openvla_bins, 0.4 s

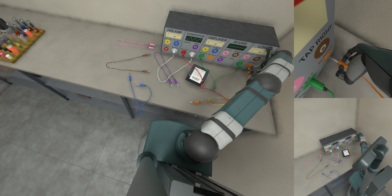R 754 -195 831, -35 -3 94, 86 40 33, 2, tips 20 35 106, 20 58 107, 7 45 63. Base. Camera 1558, 0 -41 -91

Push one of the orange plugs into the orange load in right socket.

130 123 131 128 128 128 0 128 128 128 128 128 128 128 128 128 128 128 128
